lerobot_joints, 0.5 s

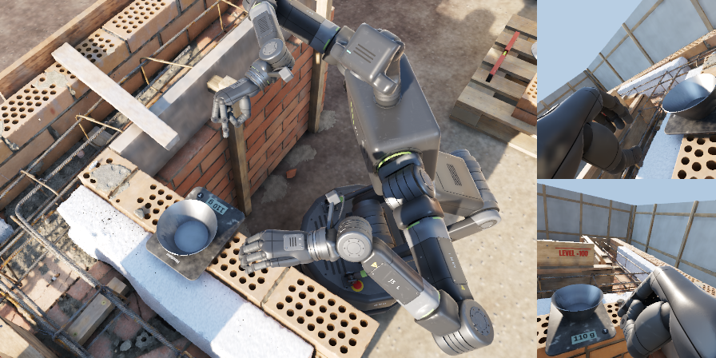R joints 124 40 -81 127 -126 64 -76, 477 18 185, 31 59 -75, 90 7 43, 0, tips 21 44 80, 17 48 125, 6 43 75, -10 40 66, -22 39 59. L joints 150 96 -102 134 73 -59 37, 455 342 159, 55 -8 -83, -82 12 -56, 34, tips 15 -23 124, 21 -71 125, 4 -71 125, -12 -71 121, -28 -74 109. Torso joints 153. Camera 476 746 1111, -7 -53 -85, -99 17 -2
{"right_j1.pos": 124.2, "right_j2.pos": 39.5, "right_j3.pos": -80.8, "right_j4.pos": 127.5, "right_j5.pos": -125.6, "right_j6.pos": 63.6, "right_j7.pos": -76.5, "right_grip.pos": 0, "right_thumb_x.pos": 21.3, "right_thumb_y.pos": 44.2, "right_thumb_z.pos": 80.4, "right_index_x.pos": 17.1, "right_index_y.pos": 48.4, "right_index_z.pos": 124.7, "right_middle_x.pos": 6.1, "right_middle_y.pos": 43.4, "right_middle_z.pos": 74.6, "right_ring_x.pos": -9.8, "right_ring_y.pos": 39.9, "right_ring_z.pos": 66.1, "right_little_x.pos": -22.4, "right_little_y.pos": 39.0, "right_little_z.pos": 59.4, "left_j1.pos": 150.4, "left_j2.pos": 96.4, "left_j3.pos": -102.3, "left_j4.pos": 133.8, "left_j5.pos": 72.8, "left_j6.pos": -58.8, "left_j7.pos": 36.6, "left_grip.pos": 35, "left_thumb_x.pos": 15.2, "left_thumb_y.pos": -22.6, "left_thumb_z.pos": 124.2, "left_index_x.pos": 21.2, "left_index_y.pos": -71.2, "left_index_z.pos": 125.4, "left_middle_x.pos": 4.1, "left_middle_y.pos": -71.0, "left_middle_z.pos": 124.9, "left_ring_x.pos": -12.2, "left_ring_y.pos": -71.1, "left_ring_z.pos": 121.3, "left_little_x.pos": -27.6, "left_little_y.pos": -73.6, "left_little_z.pos": 109.5, "t1.pos": 152.9}

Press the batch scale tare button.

{"right_j1.pos": 116.7, "right_j2.pos": 39.4, "right_j3.pos": -88.7, "right_j4.pos": 122.2, "right_j5.pos": -141.1, "right_j6.pos": 44.0, "right_j7.pos": -91.4, "right_grip.pos": 0, "right_thumb_x.pos": 21.3, "right_thumb_y.pos": 44.1, "right_thumb_z.pos": 80.3, "right_index_x.pos": 16.9, "right_index_y.pos": 48.2, "right_index_z.pos": 124.8, "right_middle_x.pos": 6.4, "right_middle_y.pos": 43.8, "right_middle_z.pos": 74.6, "right_ring_x.pos": -9.8, "right_ring_y.pos": 39.9, "right_ring_z.pos": 66.0, "right_little_x.pos": -22.4, "right_little_y.pos": 39.0, "right_little_z.pos": 59.3, "left_j1.pos": 150.9, "left_j2.pos": 98.8, "left_j3.pos": -100.3, "left_j4.pos": 132.4, "left_j5.pos": 76.5, "left_j6.pos": -60.0, "left_j7.pos": 31.5, "left_grip.pos": 35, "left_thumb_x.pos": 15.3, "left_thumb_y.pos": -22.5, "left_thumb_z.pos": 124.2, "left_index_x.pos": 21.3, "left_index_y.pos": -71.5, "left_index_z.pos": 125.8, "left_middle_x.pos": 4.1, "left_middle_y.pos": -71.1, "left_middle_z.pos": 124.9, "left_ring_x.pos": -12.2, "left_ring_y.pos": -71.2, "left_ring_z.pos": 121.3, "left_little_x.pos": -27.7, "left_little_y.pos": -73.5, "left_little_z.pos": 109.5, "t1.pos": 151.7}
